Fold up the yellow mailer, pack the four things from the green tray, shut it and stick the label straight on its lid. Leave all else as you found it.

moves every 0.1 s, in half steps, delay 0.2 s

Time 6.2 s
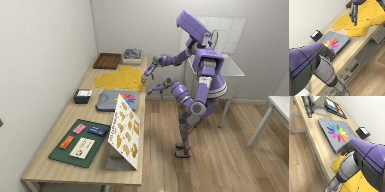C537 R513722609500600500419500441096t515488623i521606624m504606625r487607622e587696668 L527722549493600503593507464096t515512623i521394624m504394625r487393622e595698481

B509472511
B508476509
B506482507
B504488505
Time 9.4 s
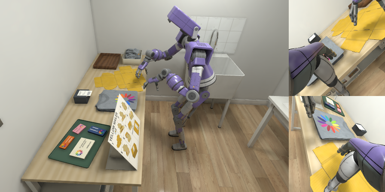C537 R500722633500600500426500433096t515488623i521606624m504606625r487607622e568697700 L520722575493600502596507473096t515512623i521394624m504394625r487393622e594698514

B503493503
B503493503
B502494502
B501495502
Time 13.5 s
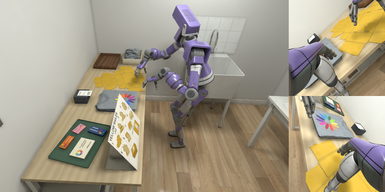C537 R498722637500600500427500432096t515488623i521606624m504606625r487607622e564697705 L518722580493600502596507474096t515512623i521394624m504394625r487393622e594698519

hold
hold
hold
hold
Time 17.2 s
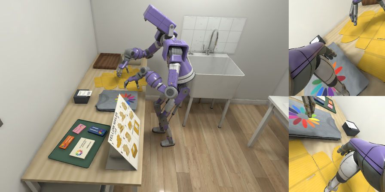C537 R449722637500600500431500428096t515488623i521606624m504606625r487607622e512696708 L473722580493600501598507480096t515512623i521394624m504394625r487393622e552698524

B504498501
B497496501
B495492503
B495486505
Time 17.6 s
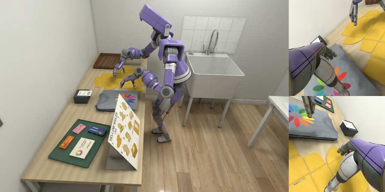C537 R445722637500600500431500428096t515488623i521606624m504606625r487607622e507697708 L470722580493600501598507481096t515512623i521394624m504394625r487393622e549698525

B494481508
B493476509
B491473510
B490470511
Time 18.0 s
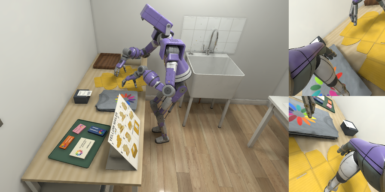C537 R447722642500600500433500426096t515488623i521606624m504606625r487607622e508697715 L472722586493600501598507483096t515512623i521394624m504394625r487393622e553698532

B489467513
B488465514
B487464514
B486461515
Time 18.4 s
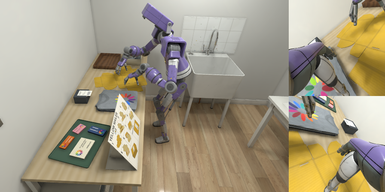C537 R449722652500600500435500424096t515488623i521606624m504606625r487607622e507696727 L477722597493600501599507486096t515512623i521394624m504394625r487393622e559698546

B487461515
B486460516
B487461515
B487462514
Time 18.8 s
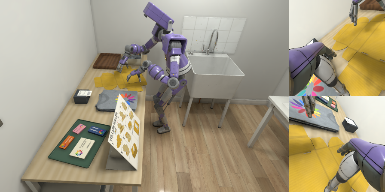C537 R452722664500600500439500421096t515488623i521606624m504606625r487607622e507696741 L482722610493600501599507490096t515512623i521394624m504394625r487393622e566698563

B487463514
B488465514
B489468513
B490471511
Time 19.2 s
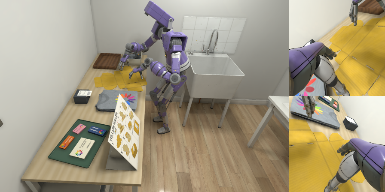C537 R454722675500600500442500419096t515488623i521606624m504606625r487607622e505697755 L486722623493600500600507495096t515512623i521394624m504394625r487393622e572698579

B491474509
B492478508
B494483507
B495487506
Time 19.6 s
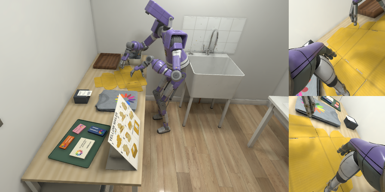C537 R455722684500600500444500417096t515488623i521606624m504606625r487607622e504697764 L488722632493600500600507497096t515512623i521394624m504394625r487393622e576698591

B497492503
hold
hold
hold
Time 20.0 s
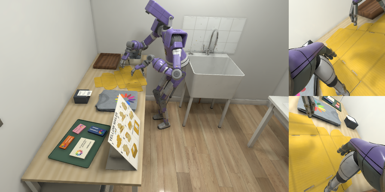C537 R456722686500600500445500416096t515488623i521606624m504606625r487607622e504697768 L489722635493600500600507498096t515512623i521394624m504394625r487393622e577698595

Rt500499500i500501500
Rt500494498i500507497m500504498r500502499
Rt500486493i500514492m500512493r500508496
Rt500481487i500521486m500517488r500514491
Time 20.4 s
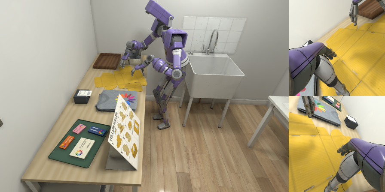C537 R456722686500600500445500416096t515485622i521608623m504608624r487608621e504697768 L489722635493600500600507498096t515512623i521394624m504394625r487393622e577698595

Rt501482486i500519485m500516488r500515489
Rt499489491m500512491r500515488
Rt500495496m500508494r500511491
Rt500498498i500502498
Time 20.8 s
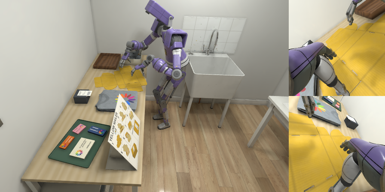C537 R456722686500600500445500416096t515465609i521628609m504626612r487624610e504697768 L489722635493600500600507498096t515512623i521394624m504394625r487393622e577698595

hold
hold
Rt500500499 Li498500500m500512501r500507501
Li496500500m500543488r500533498
Li495500500m501558464r502561474
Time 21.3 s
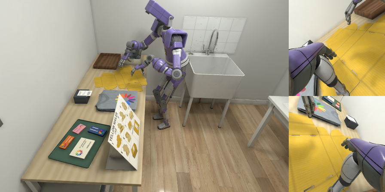C537 R456722686500600500445500416096t515463607i521630607m504630608r487630605e504697768 L489722635493600500600507498096t515512623i521394624m504394625r487393622e577698595

Lm502544455r502555453
Li498500500m502520465r505530450
Lm501505485r502507473
Lm500502493
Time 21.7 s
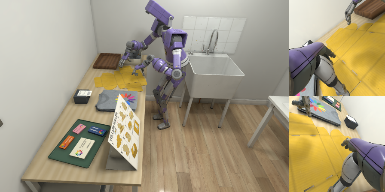C537 R456722686500600500445500416096t515463606i521630607m504630608r487630605e504697768 L489722635493600500600507499072t515512623i516396624m505454586r490458587e577698595

Lm500500496r500500495
R501504498500494500500 L513512500499502502500t500495501i500505501m500500497
R500514494502480501500 L537538496500506506500t500490501i500510501
R501522490502468499500 L558560494501510511500t500487503i500512503m500500498
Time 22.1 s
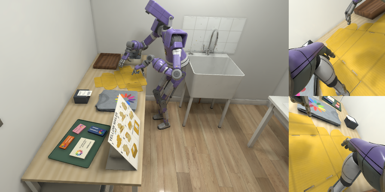C537 R456722686500600500445500416096t515463606i521630607m504630608r487630605e504696768 L489722635493600500600507498072t515512623i515395624m506456575r490460568e579697594

R502522488502464499500 L566566495502512513500t500498500i500503500m500500499
R502524488502462499500 L567568493502514513500t500496500i500505500
R500524487502462501500 L567570493500512513500t500494498i500508493m500500501
R500526487502464501500 L556558496501510511500t500490493i500511489
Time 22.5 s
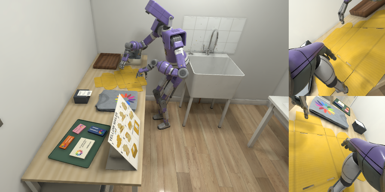C537 R456726684500600502465502406096t515463606i521630607m504630608r487630605e501695766 L501734634485599502599515491056t515502625i516405626m506456574r490460566e599690592

R500524487502464501500 L530530498t499489487i500511483
R502526488504464499500 Lt501489484i501510488
R500524487504464499500 Lt501490488i500504493
R502524488502464499500 Lt501494493i501504498
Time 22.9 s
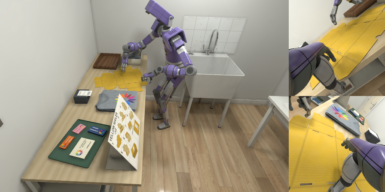C537 R456731681499600504492504400096t515463606i521630607m504630608r487630605e497693762 L510743633479598503597521486036t515489616i516420611m506456575r490460566e607686593

R501524490502464499500 Lt500497498
R500532492502466499500 Lt500497499i500503499m500500499
R500546492502472501500 Lt500494499i500505499m500500497r500500498
R500558492502482501500 Lt500499500i499500500m501500500r499500500
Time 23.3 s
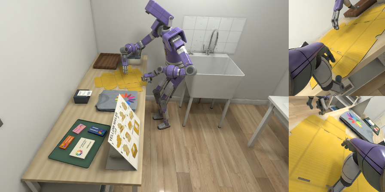C537 R456737679499600506517506402096t515463606i521630607m504630608r487630605e493692757 L509743633480598503597521486026t516482607i517425607m506456575r490460566e607686593

R501560496502492501500 Li500499501m500500501r500500501
R500554500
R499546502
R501536502 Lt500501500
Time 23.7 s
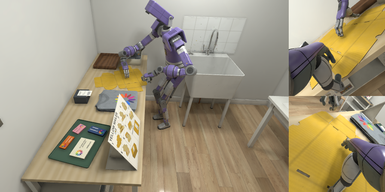C537 R456748678498600507529507404096t515463606i521630607m504630608r487630605e494694752 L509743633480598503597521486023t516480606i516426608m506456574r490460566e607686593

R504532501
Rm498497504
Rm498496505
Ri500498501m498496506
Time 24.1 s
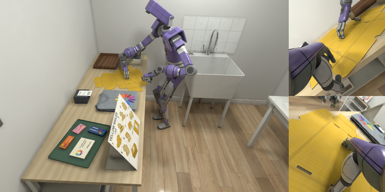C537 R455751678498600501529501404096t515463606i521631606m505633604r487630605e495695753 L510743634480598503597521486025t516481607i517426608m506456574r490460566e607686593

Ri500498502m497495507
hold
Ri500498502m497494508 L495500496
hold
Ri500498501m497494508
Rt500501501m496493508
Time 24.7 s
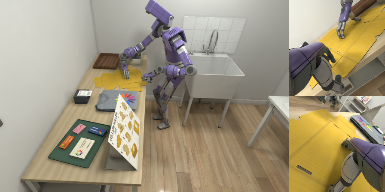C537 R456751678499600500529500404096t515463606i521630607m505632606r487630605e496696753 L509743634480598503597521486025t516481607i517426608m506456574r490460566e607686593

Ri500498501
L496502499
Rm496492507 L494516498502500509500
L495534496503500518500
Rm496491507 L497540497503502520500
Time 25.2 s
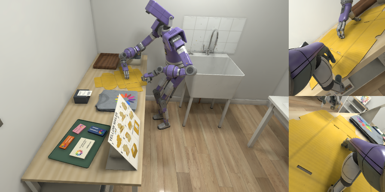C537 R456751678499600499529500404096t515464606i521629607m505632607r487630605e496696753 L509744634477597503596523486025t516481607i517426608m506456574r490460566e608687594

L494534498502502515500
Rm496490507 L485520500501500511500
Ri499500500 L477508501
L479494502
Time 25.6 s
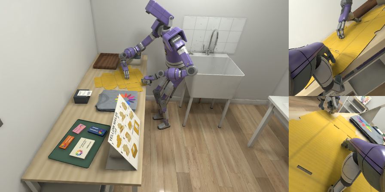C537 R456750678499600499529500404096t515464606i521629608m504632607r487630605e496696753 L507751634467594505593534486025t516481607i517426608m506456574r490460566e611691601

L485486500
Ri501501500m497489508 L490484499501500498500
L492488500499500496500
L492492500
